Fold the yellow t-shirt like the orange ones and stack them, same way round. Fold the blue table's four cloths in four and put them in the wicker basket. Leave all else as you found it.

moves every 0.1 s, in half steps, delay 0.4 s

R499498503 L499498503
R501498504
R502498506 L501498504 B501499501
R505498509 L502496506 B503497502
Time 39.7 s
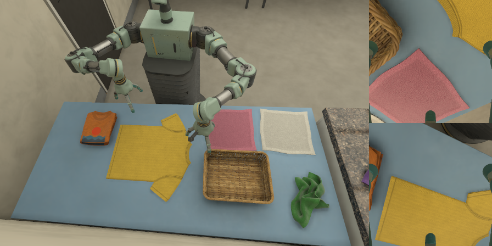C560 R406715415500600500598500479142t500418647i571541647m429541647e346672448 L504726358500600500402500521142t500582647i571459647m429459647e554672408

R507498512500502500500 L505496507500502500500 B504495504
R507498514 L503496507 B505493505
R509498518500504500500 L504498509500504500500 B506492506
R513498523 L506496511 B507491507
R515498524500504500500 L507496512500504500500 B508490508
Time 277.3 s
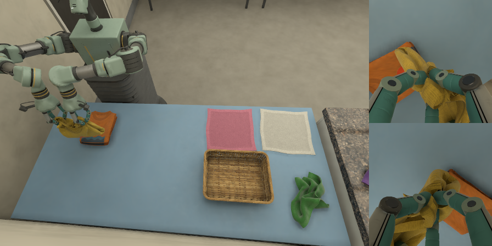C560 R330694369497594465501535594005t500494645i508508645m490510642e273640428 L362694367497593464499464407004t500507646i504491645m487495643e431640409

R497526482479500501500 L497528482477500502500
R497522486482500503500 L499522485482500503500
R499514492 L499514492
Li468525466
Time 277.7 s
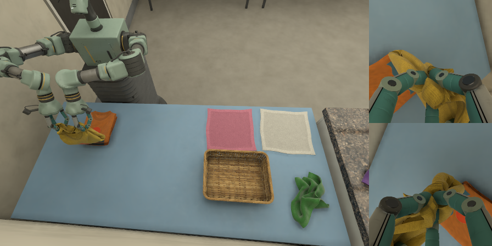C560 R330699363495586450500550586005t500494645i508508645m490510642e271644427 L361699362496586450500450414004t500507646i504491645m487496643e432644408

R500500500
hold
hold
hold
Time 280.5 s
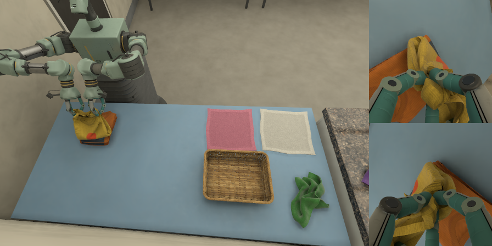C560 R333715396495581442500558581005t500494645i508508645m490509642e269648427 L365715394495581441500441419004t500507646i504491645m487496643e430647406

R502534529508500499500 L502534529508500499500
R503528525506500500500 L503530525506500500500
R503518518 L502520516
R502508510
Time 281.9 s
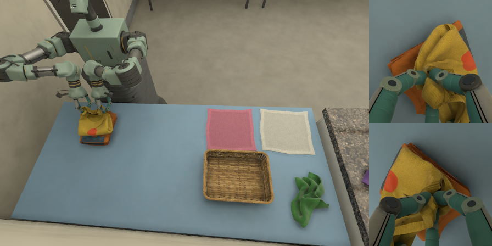C560 R334727408496586450500550586005t500494645i508508645m490509642e272654422 L366727406495586450500450414004t500507646i504491645m487496643e426655403

R497456465494500500500 L499456464492500501500
R498456460492502501500 L497454458492500501500
R496454456492502501500 L498454454492502501500
R497456452490500502500 L496456450492502501500
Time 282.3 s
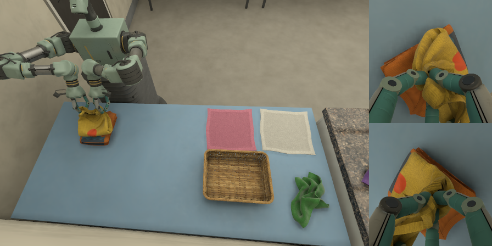C560 R334723404495585448500552585005t500494645i508508645m490509642e271651424 L365723402495585448499448415004t500507646i504491645m487496643e428651404

R496458448492500501500 L499458445491502499500
R495460442494502500500 L496460439e516486509
R494460438 L496460433495502498500e514486510
R494460432497504497500 L494460427
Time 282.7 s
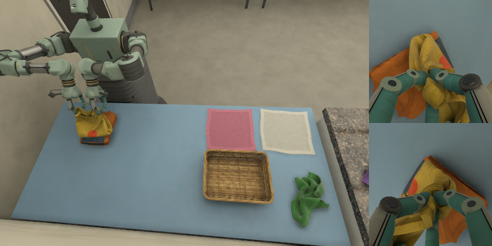C560 R333716397495583445500556583005t500494645i508508645m490509642e269648426 L365716396495583444500444417004t500507646i504491645m487496643e431648406

R494464427 L495464423497502499500
R495468423497504497500 L495468419497504499500
R492478417e506504493 L495478412
R493488413495502498500e510512488 L493488408495504498500
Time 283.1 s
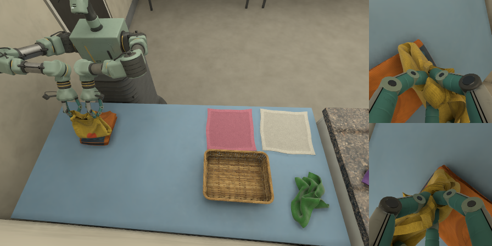C560 R332710388494581442501558581005t500494645i508508645m490509642e268646428 L364710386495581442498442419004t500507646i504491645m487496643e434645407

R492496409495502498500 L492496405m531514476
R493504413 L492504409495502498500
R494520438496502500500 L495518436
R498534473 L500534472497502499500
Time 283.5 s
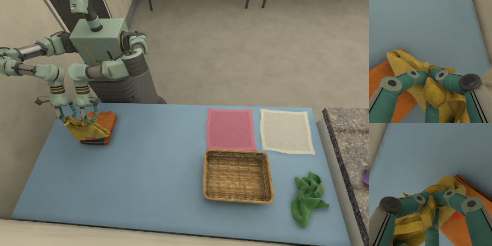C560 R331705376494581441503559581005t500494645i508508645m490509642e268646428 L363705373495581441496441419004t500507646i504491645m486496643e435645408

R502536516 L504536516
R506526551 L506528549
R507516574 L507516574498500501500
R508514589 L508512589
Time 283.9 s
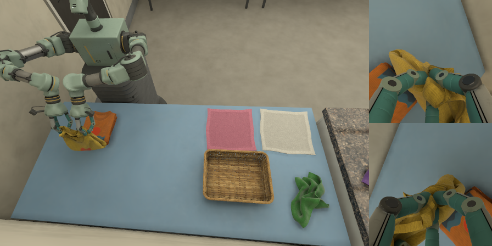C560 R330705362495580440505560580005t500494645i508508645m490509642e269649426 L361705358495580440495440420004t500507646i504491645m486496643e433648406

R507516587 L508514589
R506522583502500499500 L508522585
R505528577 L507528576503498501500
R506534573504500500500 L508534572
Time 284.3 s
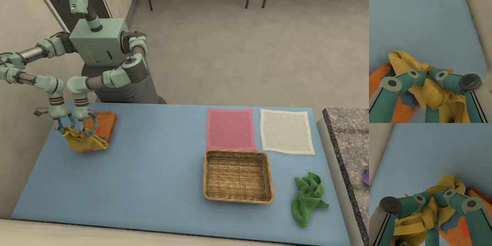C560 R330711366494579439505561579005t500494645i508508645m490509642e269651425 L362711363494579439494439421004t500507646i504491645m486496643e434650405

R506536568 L506536568504498500500
R506536562504500500500 L508538566
R505536558504500500500 L505536560506500500500
R505536554506498500500 L506536555506500500500
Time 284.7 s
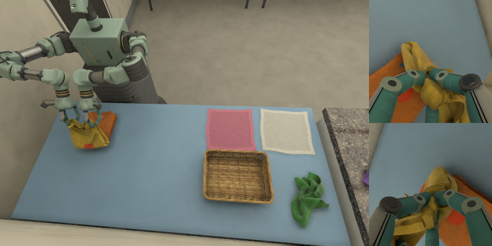C560 R331714379494579439505561579005t500494645i508508645m490509642e268651426 L363714376494579439495439421004t500507646i504491645m486496643e434649405

R504536550507498502500 L506534549508500499500
R504534545507500502500 L504534545e488516492
R504534539506500500500e511516489 L505534541506498500500e486518492
R503532537506500500500 L503532537506498500500e486518492
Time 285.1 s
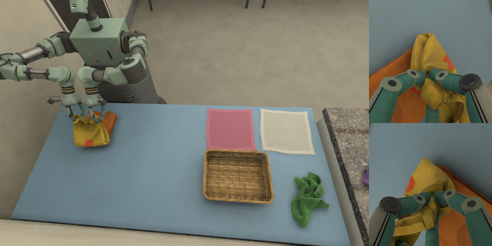C560 R332720389494580441505560580005t500494645i508508645m490509642e269653425 L364720386494580440495440420004t500507646i504491645m486496643e432651404

R503528531 L504528533
R502524527504500500500 L504524526504500500500
R503516518 L503516518
L502508510
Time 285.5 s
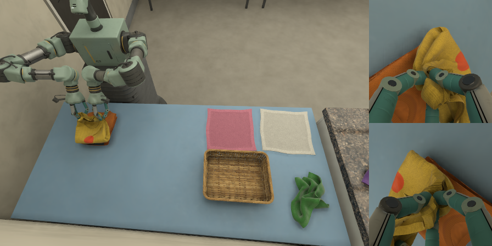C560 R333726397494582444504557582005t500494645i508508645m490509642e271656423 L365726394495582443495443418004t500507646i504491645m486496643e429654403

hold
hold
hold
hold
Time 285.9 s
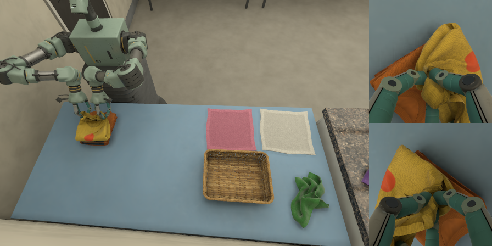C560 R333731401495584446504555584005t500494645i508508645m490509642e272657421 L365731398495584446496445416004t500507646i504491645m486496643e427657402

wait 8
R500500504502500499500 L502500506502500499500
R501502508 L501502508
R500506511504500500500 L502506510504500499500
R500508513504500500500 L500508513504500499500
R501510515506500500500 L501510515506500500500
R502510516506500500500 L502510516506500500500
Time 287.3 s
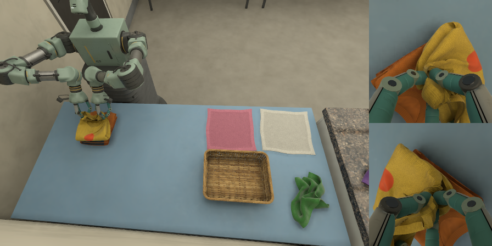C560 R333731401495584446504554584005t500494645i508508645m490509642e272658421 L365731398495584446496446416004t500507646i504491645m486496643e427657402

R503510518508500499500 L503510518508500499500
R503512518508500499500 L503512518508500499500
R501512521508500499500 L503512520508500499500
R501514521508500499500 L501514521508500499500
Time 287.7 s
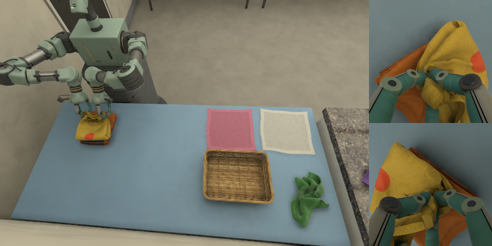C560 R333733403495585448504552585005t500494645i508508645m490509642e272659421 L365733400495585448495448415004t500507646i504491645m486496643e427658402

R501512521508500499500 L501514521508500499500
R501514521510500498500 L501514521510500498500
R501514521513500500500 L503512520511500500500
R501512521513500500500 L503512520513500500500
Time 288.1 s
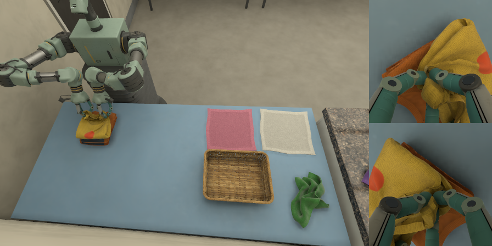C560 R334735405495588452505548587005t500494645i508508645m490510642e272661420 L365735403496588452495452413004t500507646i504491645m486496643e427660401

R503510518513500500500 L503512518513500500500
R503510518510500498500 L503510518512500498500
R502510516510500498500 L502510516510500498500
R502510516508500499500 L502508516508500499500
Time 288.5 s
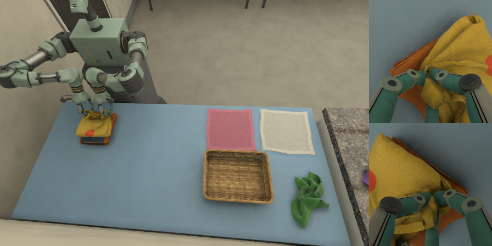C560 R334738409496590457505544590005t500494645i508508645m490510642e272663420 L366737406496590456495456410004t500507646i504491645m486496643e427663401

R501508515508500499500 L503508514508500499500
R502506512506500500500 L502506512
hold
hold
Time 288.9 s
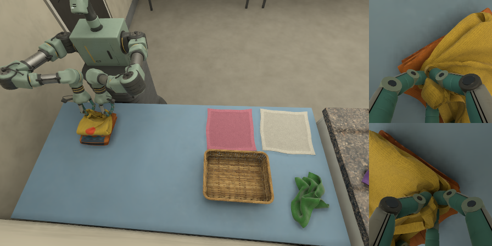C560 R334740411497593462505538592005t500494645i508508645m490510642e271665420 L366740408497593462494462408004t500507646i504491645m486496643e427665400

R500500504
hold
hold
hold
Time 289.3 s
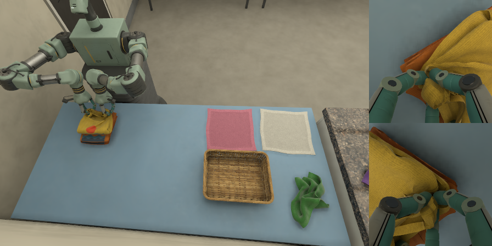C560 R335741413497594466505534594005t500494645i508508645m490510642e271667420 L366741410497594465494465406004t500507646i504491645m486496643e428667400

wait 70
R501498497498500501500 L502498499498498501500
R502496493494500500500 L504498492494498500500
R501494487488500502500 L503496486490498502500
R502494482484500502500 L504496482485500501500
R502496478482500503500 L504498477482500503500
R504498475479500501500 L505500474479500501500
R503500473479500501500 L505502473479500501500
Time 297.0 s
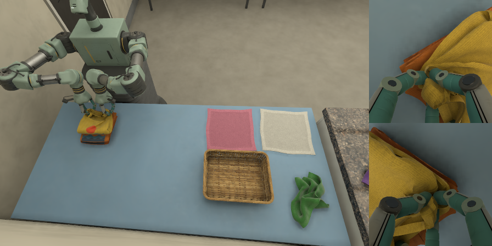C560 R335741413497593465505536593005t500494645i508508645m490510642e271667420 L366741410497593464495464407004t500507646i504491645m486496643e428667400

R504502475479500501500 L504502475481500501500
R503504480482500503500 L503504480484500502500
R503504484485500501500 L503504484485500501500
hold
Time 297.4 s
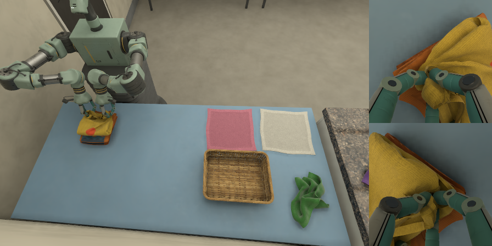C560 R335740409496589456505545589005t500494645i508508645m490510642e273665419 L367741406496589456495455411004t500507646i504491645m486496643e427665400

hold
R500500500498500501500
R500500500
hold
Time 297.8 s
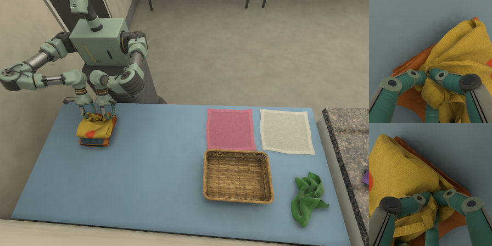C560 R335741405495585447504553585005t500494645i508508645m490509642e276665418 L367741402495585448496448415004t500507646i504491645m486496643e426665400

hold
hold
hold
hold
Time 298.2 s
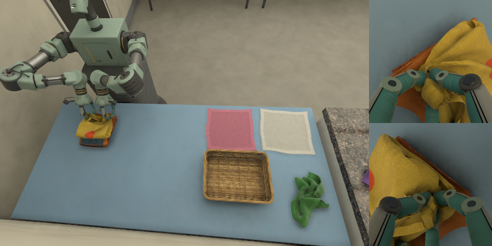C560 R335741405495584446504554584005t500494645i508508645m490509642e276665417 L367741402495584447495446416004t500507646i504491645m486496643e425665400

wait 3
R500500504503500501500 L500500504502498499500
R498500511506500500500 L499500509506498500500
R497500516511500500500 L499500515510498498500
R497500520515500499500 L499498520513500500500
R498500524516500498500 L498498524515500499500
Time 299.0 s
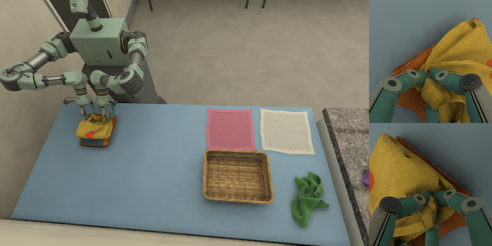C560 R335741404495584446504554584005t500494645i508508645m490509642e276665417 L367741402495584447496446416004t500507646i504491645m486496643e425665400

R498500524516500498500 L498498524516500498500
R498500524515500499500 L498500522515500499500
R499500520513500500500 L498500518512500498500
L500500513508500499500
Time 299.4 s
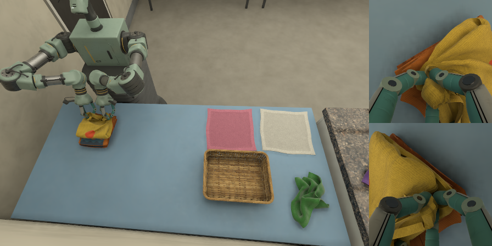C560 R335741406495587451504549587005t500494645i508507645m490509642e275666418 L367741404496587451496451413004t500507646i503491645m486496643e426665400

hold
hold
hold
hold
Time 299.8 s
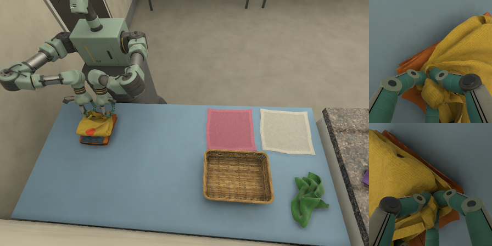C560 R335741410496591458505542590005t500494645i508507645m490510642e273667419 L366741407496590457496457410004t500507646i503491645m486496643e426666400

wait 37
R501490502 L501490502
R501480502e498482505 L502480499498500501500
R501468497497502499500 L501468497
R502462495496502500500 L504462492496502500500
R503460486492502501500 L503460486492502501500e510464509
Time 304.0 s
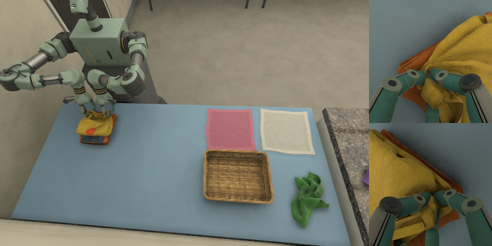C560 R335742410496591459505541591005t500494645i508507645m490510642e273667419 L366741407496591459496459409004t500507646i503491645m486496643e427667400

R503462480488500502500 L502462478487500500500
R503468467485500501500 L503468469485500501500
R502474461484500502500 L502474461484500502500
R501484457483500500500 L503484456484500502500
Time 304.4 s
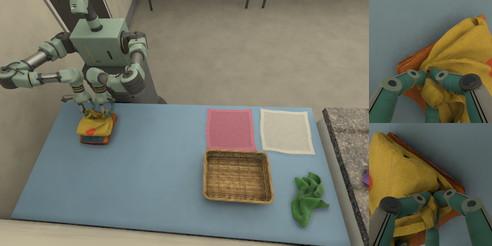C560 R335738410496591458505542591005t500494645i508508645m490510642e273663420 L367738407496591458495458409004t500507646i503491645m486496643e428664401

R502490459484500502500 L502492459484500502500
R502496465485500501500 L502498465485500501500
R500498472488500502500 L500500472487500500500
R500500483 L502500482
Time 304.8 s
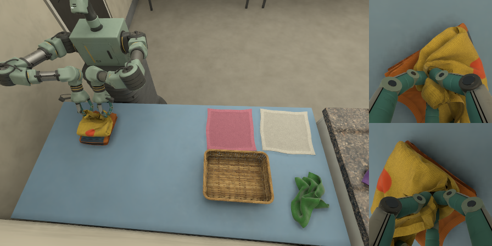C560 R335732404495587451505549587005t500494645i508508645m490510642e273659420 L367732401495587451495451413004t500507646i503491645m486496643e429659402

L501498491
R501498497497500499500
hold
R501498502
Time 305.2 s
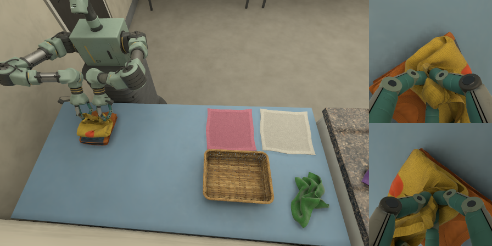C560 R335732399494583445505555583005t500494645i508508645m490509642e274659420 L367732396495583445496445417004t500507646i503491645m486496643e430658402

hold
hold
hold
hold
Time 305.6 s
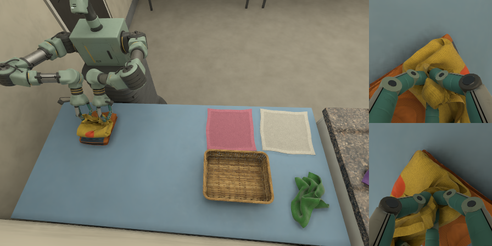C560 R335732397495582444505557582005t500494645i508508645m490509642e274659420 L367732394495582444496443418004t500507646i503491645m486496643e430658402

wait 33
R500486500 L500486500
R499472496 L500472496498500501500
R499454492 L498454490
R499444485 L499444485
R499436479498500501500 L499436481
R496434474 L497434475
R496432467498498501500 L497432469
